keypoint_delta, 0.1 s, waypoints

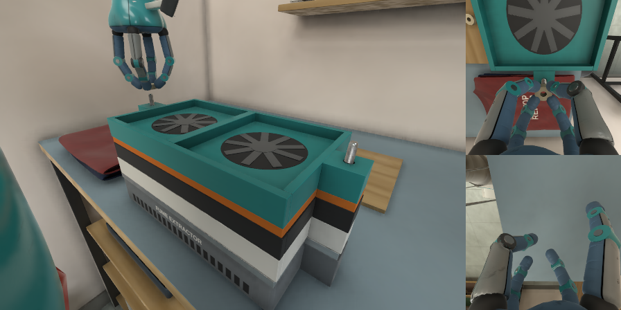R 313 19 43, 0 100 0, 100 0 10, 20, tips 0 -20 123, 75 0 122, 0 14 124, -32 0 123. L -149 57 393, 0 100 0, 8 0 -100, 17, tips 0 15 123, 15 0 123, 0 -16 123, -16 0 123. Base. Head 47 27. Camera 248, 0 45 89, 100 0 0

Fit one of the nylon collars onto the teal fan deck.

R502500501492499497501500499t500500500i500500500m500500500r500500500 L500500501499500513502500485t500491495i488500494m498514493r515500493 B500500500 E499500
